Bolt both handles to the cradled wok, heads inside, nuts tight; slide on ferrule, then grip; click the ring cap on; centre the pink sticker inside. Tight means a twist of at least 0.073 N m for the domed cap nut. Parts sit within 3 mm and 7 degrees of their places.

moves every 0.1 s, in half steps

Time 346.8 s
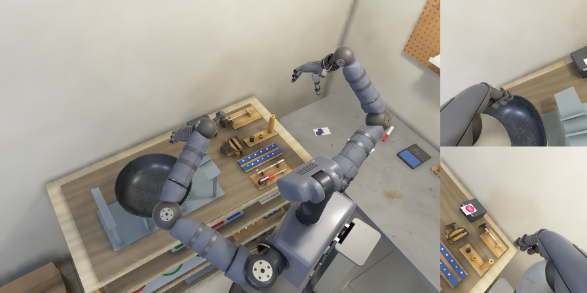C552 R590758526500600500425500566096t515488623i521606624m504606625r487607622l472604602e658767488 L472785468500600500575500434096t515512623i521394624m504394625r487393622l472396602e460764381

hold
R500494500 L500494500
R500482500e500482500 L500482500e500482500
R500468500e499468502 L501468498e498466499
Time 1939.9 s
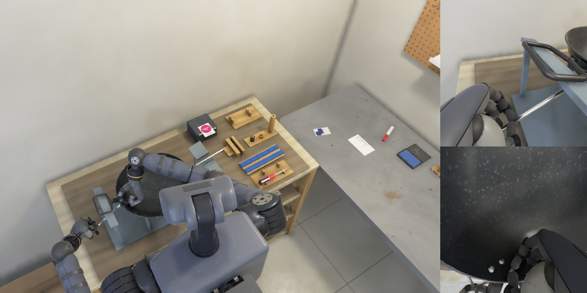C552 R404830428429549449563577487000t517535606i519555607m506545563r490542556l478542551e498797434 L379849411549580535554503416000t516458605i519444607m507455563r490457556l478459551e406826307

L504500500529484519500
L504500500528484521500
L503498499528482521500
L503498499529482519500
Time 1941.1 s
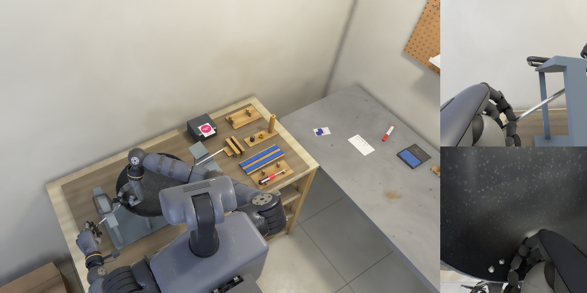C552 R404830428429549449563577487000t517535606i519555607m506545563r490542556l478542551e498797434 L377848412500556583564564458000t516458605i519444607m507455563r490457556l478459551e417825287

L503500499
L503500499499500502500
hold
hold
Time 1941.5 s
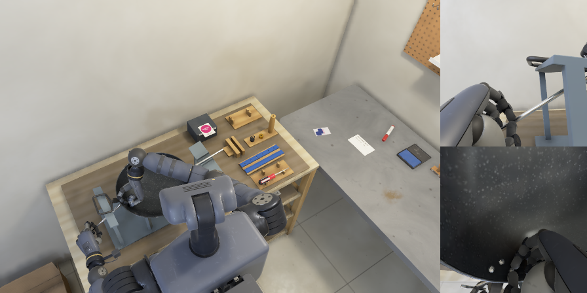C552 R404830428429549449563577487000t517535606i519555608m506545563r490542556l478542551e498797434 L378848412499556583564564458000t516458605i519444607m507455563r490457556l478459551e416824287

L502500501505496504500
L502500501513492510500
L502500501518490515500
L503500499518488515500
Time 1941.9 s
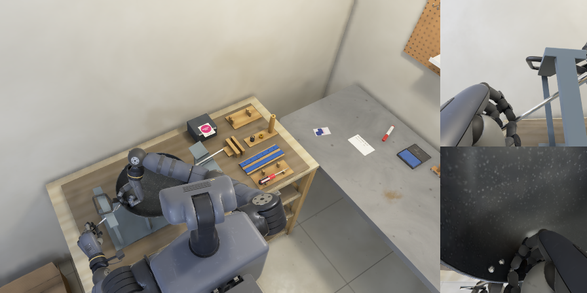C552 R404830428429549449563577487000t517535606i519555607m506545563r490542556l478542551e498797434 L377848412490547588562572468000t516458605i519444607m507455563r490457556l478459551e412823287

L503500499513492510500
hold
hold
L499498502490506493500
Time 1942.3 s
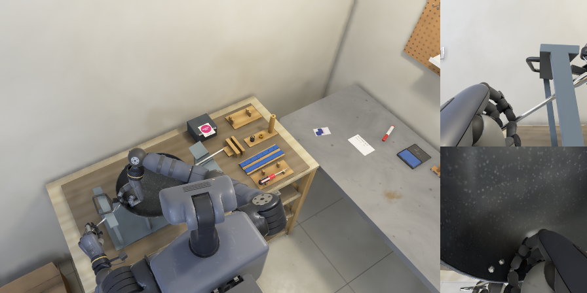C552 R404830428429549449563577487000t517535606i519555608m506545563r490542556l478542551e498797434 L377848412487544589561574472000t516458605i519444607m507455563r490457556l478459551e412823288

L499498502478514486500e503496488
L502498501476516485500
L503494503480516486500e583534520
Rt501504499i500496498r500501499 L501494503478516486500e624550551
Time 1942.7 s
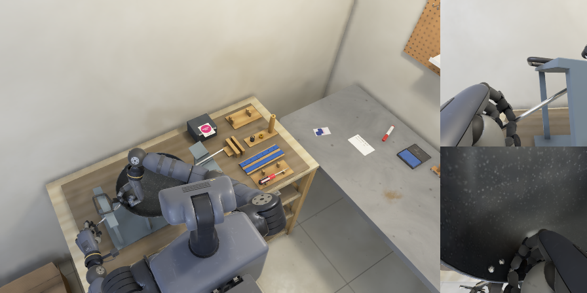C552 R404830428429549449563577487000t517535606i519555607m506545563r490542556l478542551e498797434 L377848413503558581565561454000t516458605i519444607m507455563r490457556l478459551e419826289

L504498500474518484500
L504502500472518483500
L500500500473516481500
L496500498473516481500
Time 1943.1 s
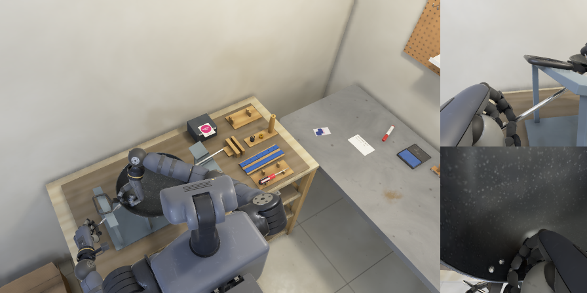C552 R404830428429549449562577487000t518536606i519555608m506545563r490543556l478542551e498797434 L379849412522571567565541436000t516458605i519444607m507455563r490457556l478459551e429831298

L496500498474516484500
L498500499474518484500e451496522
R499502497 L498500499472518483500
L496498500472518483500
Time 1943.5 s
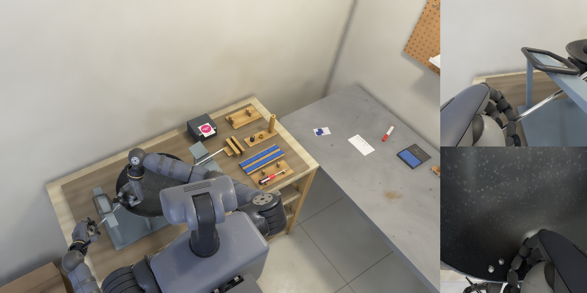C552 R404830428429549449562577487000t518536606i519555608m506545563r490543556l478542551e498798434 L379849411539579548560519422000t516458605i519444607m507455563r490457556l478459551e419830303

L497500501475518482500
L498500499475518482500
L498500499475518482500
L497500501475518482500
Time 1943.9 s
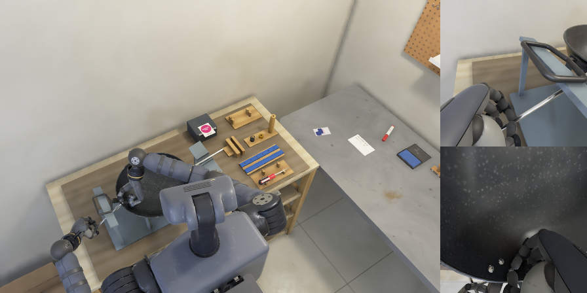C552 R404830428429549449562577487000t518536606i519555608m506545563r490543556l478542551e498798434 L379849411555579527550495413000t516458605i519444607m507455563r490457556l478459551e406827309

L497500501475516482500
L499498502476516485500
L500498500482514487500
L500498500483512488500
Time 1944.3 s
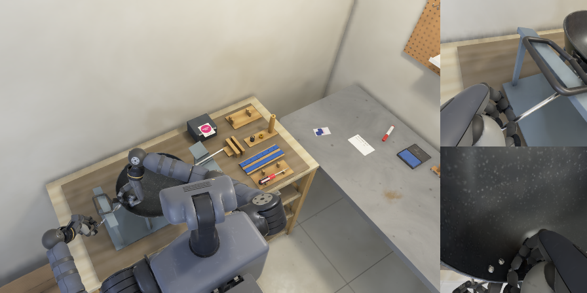C552 R404830428429549449562577487000t518536606i519555608m506545563r490543556l478542551e498798434 L380849410565575508539476411000t516458605i519444607m507455563r490457556l478459551e397823316

L502500501483512488500
L499498502494506495500
L502498501506498505500
L503500497515492511500
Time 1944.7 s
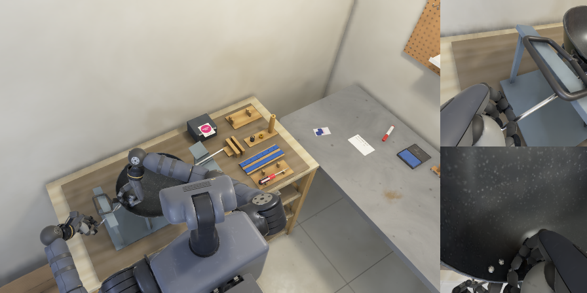C552 R404830428429549449562577487000t518536606i519555608m506545563r490543556l478542551e498798434 L380849410566575505537473411000t516458605i519444607m507455563r490457556l478459551e395821319

L502500496517490512500
L501500498
L500502500495504496500t504479484
L499502502487510490500
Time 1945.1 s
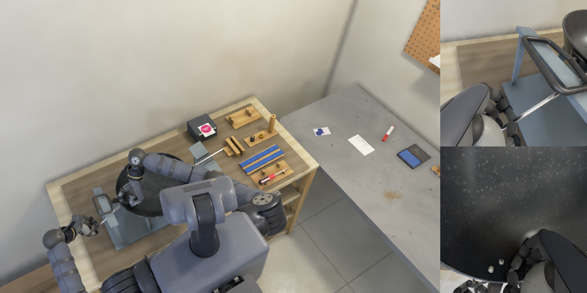C552 R404830428429549449562577487000t518536606i519555608m506545563r490543556l478542551e498798434 L380849410565575508539476411000t516458605i519444607m507455563r490457556l478459551e397823316

L499500502485512489500
hold
L501500498505498504500
L501500498510494507500
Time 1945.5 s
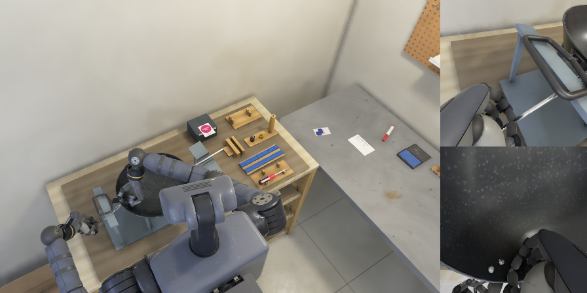C552 R404830428429549449562577487000t518536606i519555608m506545563r490543556l478542551e498798434 L380849410567574505537473411000t516458605i519444607m507455563r490457556l478459551e395821318

hold
hold
L500500500502500501500
hold
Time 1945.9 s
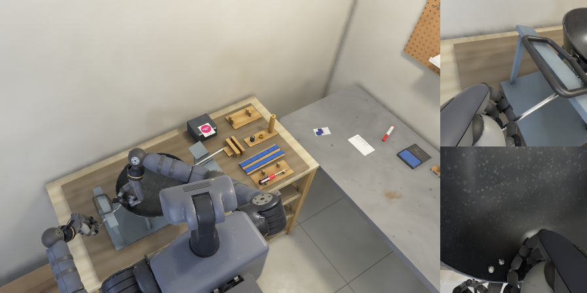C552 R404830428429549449562577487000t518536606i519555608m506545563r490543556l478542551e498798434 L380849410566575507538475411000t516458605i519444607m507455563r490457556l478459551e396822317

L500500500503500503500
L500498500511494509500
L501496498521488516500
L502496496525484518500
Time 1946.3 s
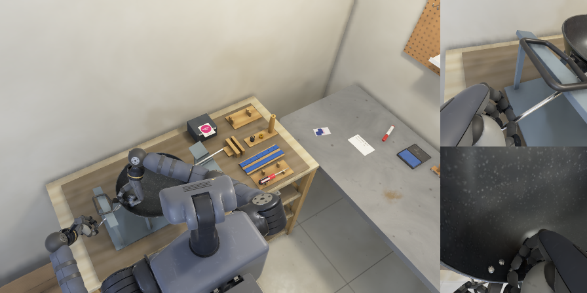C552 R404830428429549449563577487000t518536606i519555608m506545563r490543556l478542551e498798434 L380849411559579519546487412000t516458605i519444607m507455563r490457556l478459551e399824313

Rt499504498i501495497 L503498499527484519500
L503498499527484519500
L503500499527484519500
L503500499525484518500
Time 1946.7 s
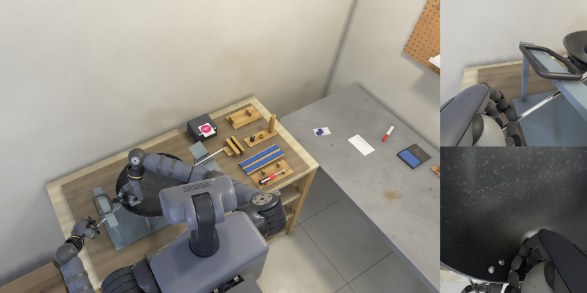C552 R404830428429549449563577487000t517535606i519555607m506545563r490543556l478542551e498798434 L379849411544580541557511418000t516458605i519444607m507455563r490457556l478459551e410828305

L501500498525484518500
L503500499527484519500
L503502499527484519500
L503502499527484519500
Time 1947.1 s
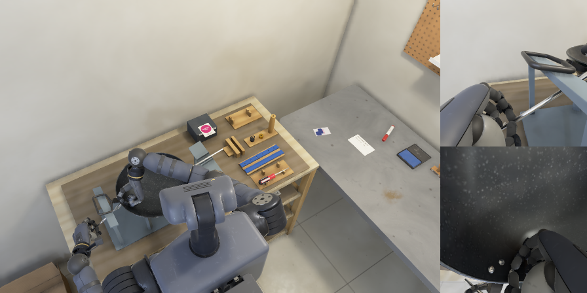C552 R404830428429549449563577487000t517535606i519554607m506545563r490543556l478542551e498798434 L379848412527575560563534430000t516458605i519444607m507455563r490457556l478459551e423831300

L503502499527484519500
L503502499525484518500
L503500499525484518500
L502498501527484519500
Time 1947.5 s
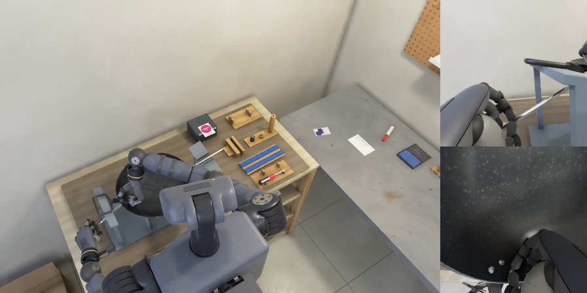C552 R404830428429549449563577487000t517535606i519554607m506545563r490543556l478542551e498798434 L379848412509564576565554447000t516458605i519444607m507455563r490457556l478459551e431831296

L504500502527484519500
L500504500525482518500
L499504497523484517500e409464474
L497502497e449480492
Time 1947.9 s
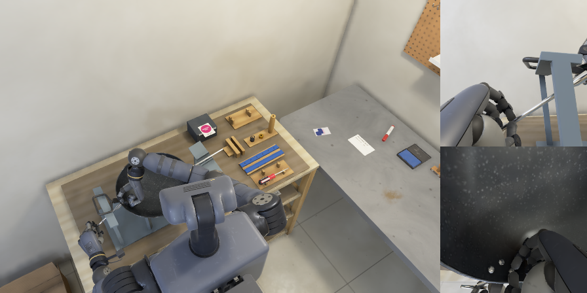C552 R404830428429549449563577487000t516535606i519554607m506545563r490543556l478542551e498798434 L378848413492550586562570465000t516458605i519444607m507455563r490457556l478459551e415824288

L499500497505498504500e483494499
L500498500e496498500
Le498500499
hold
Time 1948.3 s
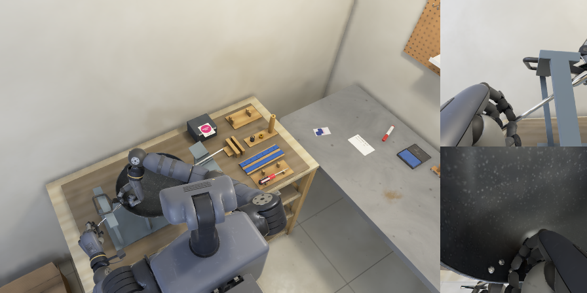C552 R404830428429549449563577487000t516535606i519554607m506545563r490543556l478542551e498798434 L378848413491550586562571466000t516458605i519444607m507455563r490457556l478459551e413824287

hold
R498500499t501503499i501497498
R500500500t500501500i500499500 L500500500498502499500
R500498500t500499500i500501500 L497500501490506493500
R502498501t500497500i500502500 L498498504482512487500
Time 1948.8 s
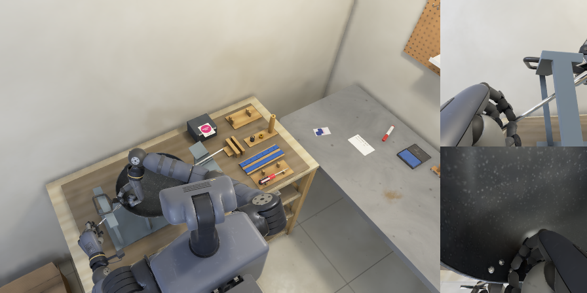C552 R404830428429549449563577487000t516535606i519555607m506545563r490543556l478542551e498798434 L378848413494552585563568463000t516458605i519444607m507455563r490457556l478459551e415824287

R502498501506496505500t500496500i500503500 L501492503480516486500e640550559
R502500501515490511500 L503496497478516486500e631544574
R504500502519486515500i499502500 L504504495474514484500
R502502501523484517500t500501500i499503500m500499503r500498502l500499502 L499502497472516483500e487506523
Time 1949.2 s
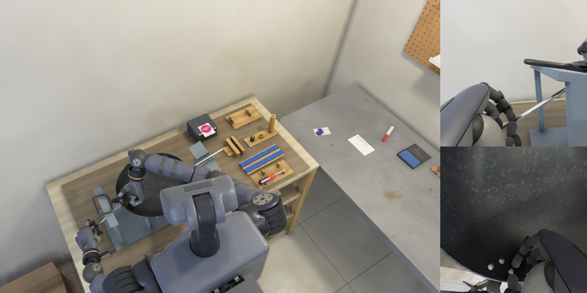C552 R405830428429548448557582498004t516532606i519558607m506545563r490543556l478542551e500798435 L379848412510565575565553445000t516458605i519444607m507455563r490457556l478459551e436832299

R496502498525484518500t501502500m500498507r500499504l500499503 L496500500473518481500e447498505
R498502499526484516500m500498507r500497505l501497504 L496500500473518481500e436494502
R502500501524484515500m500499507r500499506l501499505 L500500500472518483500
R502500501523484517500e524502511 L502498501474518484500
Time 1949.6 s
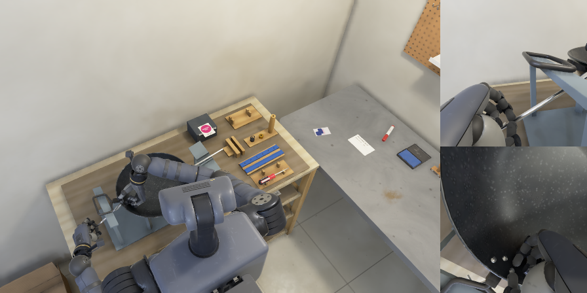C552 R405830428429549449546587520003t517534606i518560607m506543570r490540561l479539555e505800436 L379849412529576558563531429000t516458605i519444607m507455563r490457556l478459551e424831301

R502500501525486518500r500501503l500500503 L501498503475518482500
R500500500525486518500m500501502r500500502 L499498502473518481500
R500500500523484517500r500500502l500500502 L500498500473518481500
R502500501523484517500 L500500500475518482500
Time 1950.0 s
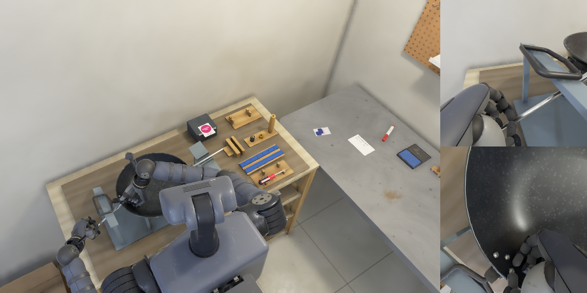C552 R405830428429549449531586540003t517534606i518560607m506543573r490540565l478539558e510801438 L380849411546580538555507417000t516458605i519444607m507455563r490457556l478459551e411829306

R501500503519488515500r500500501 L499500502474518484500
R500500500510494507500 L499498502472518483500
R500500500 L499498502473518481500
L497498501475518482500t504479485i508530469
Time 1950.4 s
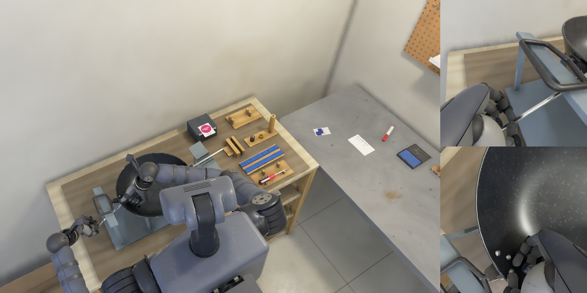C552 R405830428429549450523584550003t517534606i518560607m506544574r490540566l478539559e512802438 L380849411561578515544483412000t516458605i519444607m507455563r490457556l478459551e399824314

L498500499475518482500
L500500500475516482500
L499498502474516484500
L499498502474518484500
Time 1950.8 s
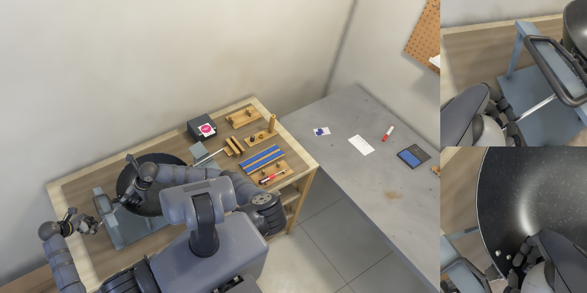C552 R405830428429549450523584549003t517534606i518560607m506544574r490540566l478539559e512802438 L380848410571570493529461412000t516458605i519444607m507455563r490457556l478459551e391819324

L499500502475518482500
R499502497 L501500503473518481500
R497502497 L500498500478514486500
L500498500490508493500
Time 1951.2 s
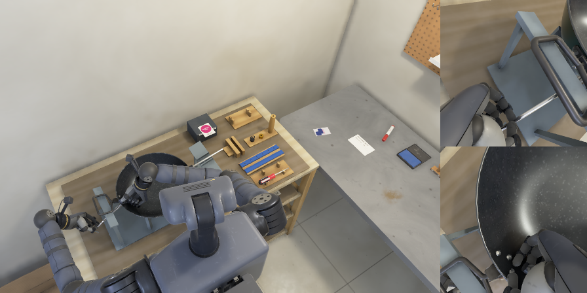C552 R404831428429549450523584549003t517534606i518560607m506544574r490540566l478539559e512802438 L380848410577557472512443419000t516458605i519444607m507455563r490457556l478459551e386813336

hold
Rt500499501i500501501
hold
hold
R501500498
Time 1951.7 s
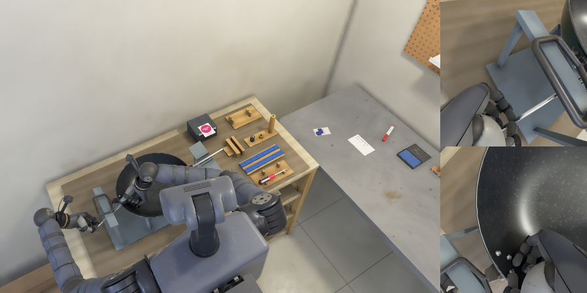C552 R404831428429549450523584549003t517534606i518561608m506544574r490540566l478539559e512802438 L380848410577556470511442420000t516458605i519444607m507455563r490457556l478459551e386813336

R502500496
hold
R499502497
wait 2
Rt500504500i500495500
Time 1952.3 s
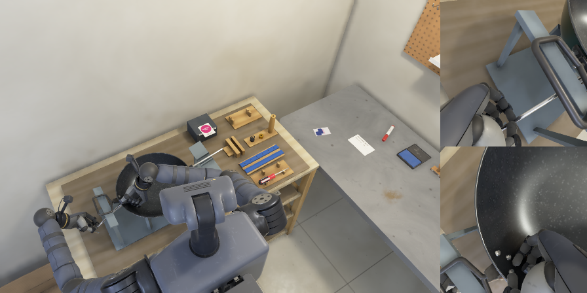C552 R405831428429549450523584549003t517533606i518561608m506544574r490540566l478539559e512802438 L380848410577556470511442419000t516458605i519444607m507455563r490457556l478459551e386813336

Rt500505500
Ri500495500
Rt500498500i501495500 L500500500503500499500
Ri501495500
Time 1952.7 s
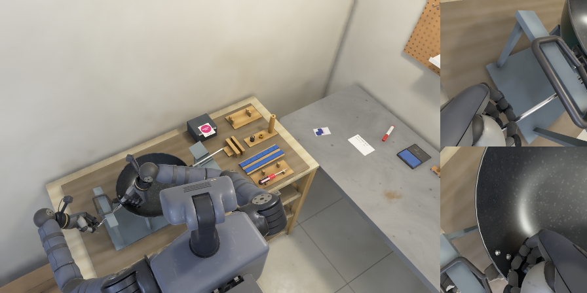C552 R405831428429549450523584549000t518535607i519555608m506544574r490540566l478539559e512802438 L380848410578556471511442419000t516458605i519444607m507455563r490457556l478459551e386813336

Rt500499499i500499499
Rt500503498i500499498m500500499r500500499l501500499
Rt500506497i500498498m500500497r500500497l501500497
Rt501505498
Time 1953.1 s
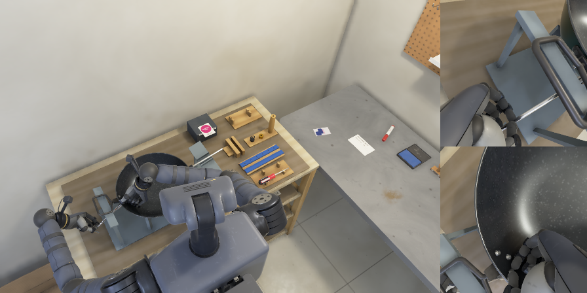C552 R405831428429549450523584549000t517535606i519554607m507544572r490540564l479539557e512802438 L380848410578556471511442419000t516458605i519444607m507455563r490457556l478459551e386813336

Rm500500497r500500497l501500497
Rm500500497r500500497l500500498
Rm500500497l500500498
Rm500500497r500500497l500500498
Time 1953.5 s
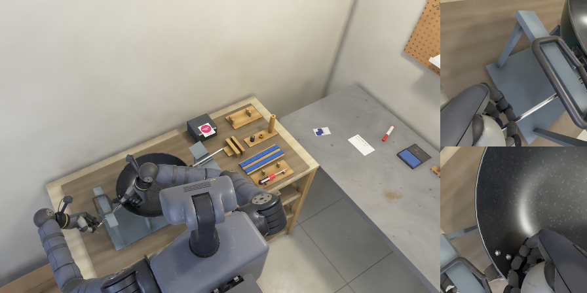C552 R405831428429549450523584549000t518535606i519554607m507544568r490540560l479539555e512802438 L380848410578556471511442419000t516458605i519444607m507455563r490457556l478459551e386813336

hold
Rm500500497r500501497l500501498
R499500497495502498500 L501498498505498504500
R499500497486508492500m500500497l500501498 L501498498515490511500
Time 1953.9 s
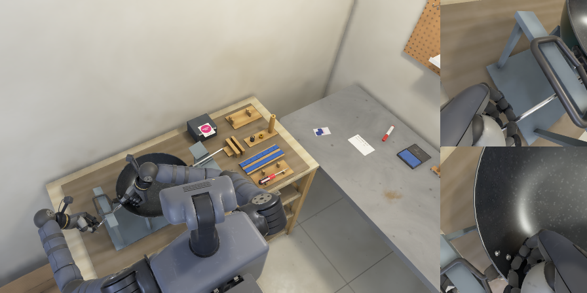C552 R405831428429548449525585546000t517535606i519554607m507544565r491541558l479540552e512802438 L380848410577558474514445418000t516458605i519444607m507455563r490457556l478459551e386813335

R499500497479514484500m500501498r499501499 L499498497524484515500
R497500497475516482500 L500500496528484517500
R497498497475516482500 L502500496527484519500
R498500499475516482500m500500499r500501499l500501499 L501500498527484519500
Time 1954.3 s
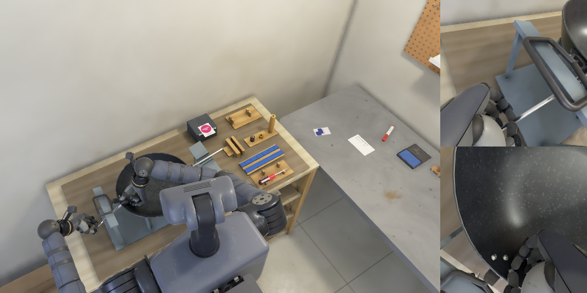C552 R405831427429549449540587527000t517535606i519554607m507545563r490542557l478541551e507801437 L380848410570571496531465412000t516458605i519444607m507455563r490457556l478459551e391819324

R498500499475516482500 L501500498527484519500
R498500499477516483500 L501500498527482519500t505479486
R496500498477516483500 L501500498526482516500
R498500499475516482500e479488497 L502500496526484516500
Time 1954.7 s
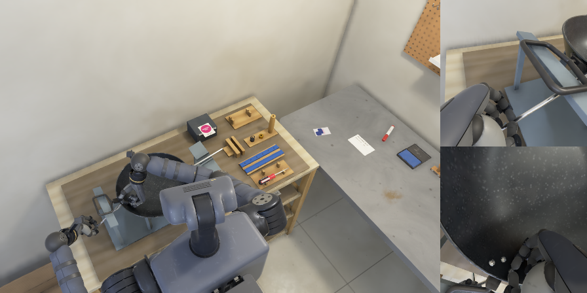C552 R405830427429549449554584506000t517535606i519554607m507545563r490542556l478542551e502800435 L380848411559579519546487412000t517459605i519444607m507455563r490457556l478459551e399824313

R498500499475516482500 L503500499527484519500
R496500498475516482500 L501500498527484519500
R499500497480512486500 L501500498527484519500
R499500497490506493500 L503502499527484519500
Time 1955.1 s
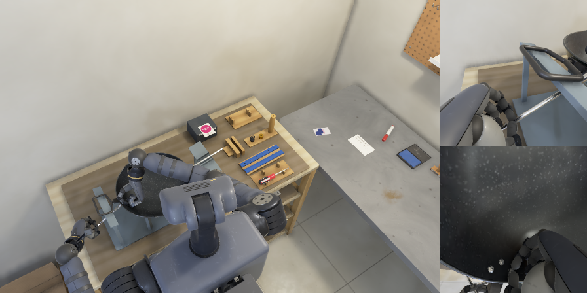C552 R405830427430549448562577487000t517535606i519554607m507545563r490542556l478542551e498798434 L379848411543580541557511418000t517459605i519444607m507455563r490457556l478459551e410828305

L503502499527484519500
L503500499527484519500
L503500499527482519500
L503502499525482518500
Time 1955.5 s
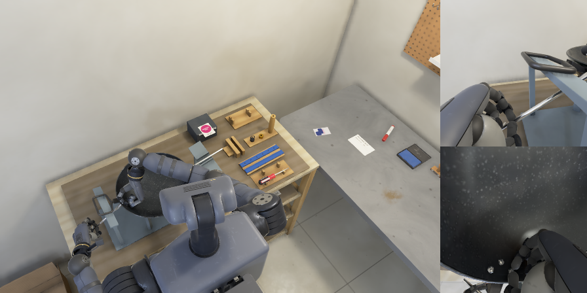C552 R405830427430549448563577487000t517535606i519554607m507545563r490542556l478542551e498798434 L379848412526575561564535431000t517459605i519444607m507455563r490457556l478459551e423831300

L503502499525484518500
L503500499527484519500
L503500499527484519500
L502500501527484519500
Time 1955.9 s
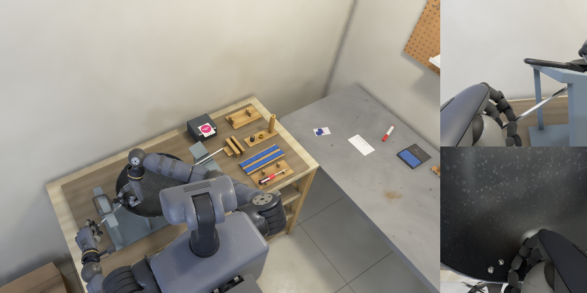C552 R405830427430549448563577487000t517535606i519554607m507545563r490542556l478542551e498798434 L379848412508563577565556448000t517459605i519444607m507455563r490457556l478459551e430831295

L501500503527482519500
L500504500525482518500
L500502496521486516500e418468478
Le461484494
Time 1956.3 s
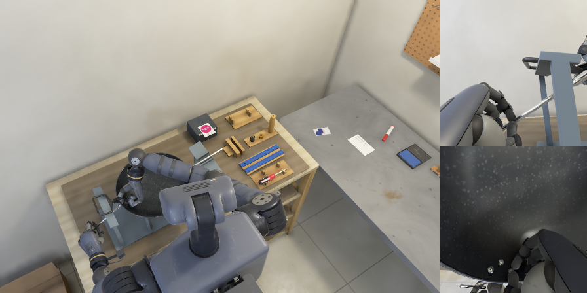C552 R405830427430549448563577487000t517535606i519554607m507545563r490542556l478542551e498798434 L378848413492550586562570465000t517459605i519444607m507455563r490457556l478459551e415824287

L498500499504498502500
hold
hold
R498500499t501503499i500498500
R500500500t500501500i500499500 L498500499498500499500
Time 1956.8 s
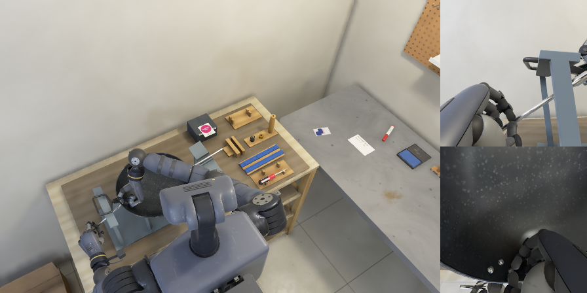C552 R405830427430549448563577487000t517535606i519554607m507545563r490542556l478542551e498797434 L378848413492549587562570466000t517459605i519444607m507455563r490457556l478459551e414824287

R502498501t500499500i500501500 L497500501490506493500i508530468
Rt500497500i500503500 L498496504482512487500
R501500503506496505500t500496500i500504500 L501492503478516486500e631548555
R503500503515490511500t500499500 L503496497478516486500i509530467e618540569
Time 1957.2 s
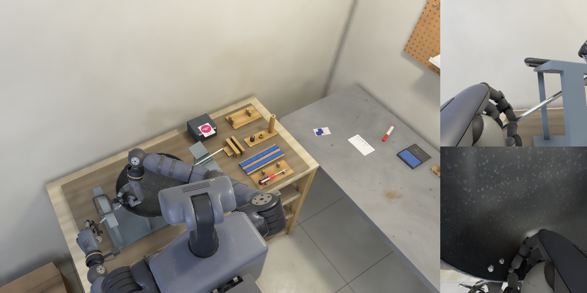C552 R404830427430549448562578489002t517533606i519556607m507545562r490542556l478542551e499798434 L378847413502559581564561454000t517459605i519444607m507455563r490457556l478459551e428829293

R504500502521486516500 L502504496474516484500
R500500500523486517500i499502500m500499504r500500503l500499503 L500502500473516481500e487506525
R496502498523484517500i499502500m500499506r500499504 L496500498473516481500e451498506
R498500499525484518500m500500507r500497504l501498506 L496500498473518481500
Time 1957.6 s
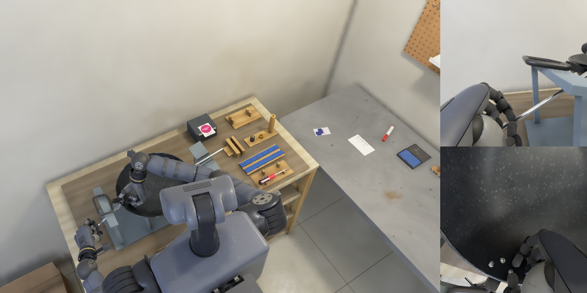C552 R405830428429548448552585509003t517533606i518559607m507544566r490542558l478541553e503799436 L379848412520571567565542436000t517459605i519444607m507455563r490457556l478459551e430832300

R500500500525484518500m500500506r500499505l500499504 L497500501473518481500
R504502502525484518500m499500505l500500503 L501498503472516483500
R502500501523484517500r500500504l500500502 L501498503472516483500
R500500500523486517500m500500502r500500502 L499500502475518482500
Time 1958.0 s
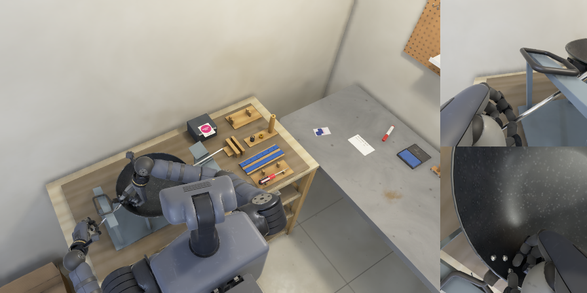C552 R405830428429548449537587531003t517533606i518560607m506543573r490541564l478540557e508801437 L379849412537579548560519422000t517459605i519444607m507455563r490457556l478459551e418830304

R498500499525486518500m500500502r500500502l501500501 L498500499475518482500
R499500502526484516500l501500501 L500498500473518481500
R502500501518488513500r500500501 L499498502473518481500
R502500501508494506500 L499500502473518481500
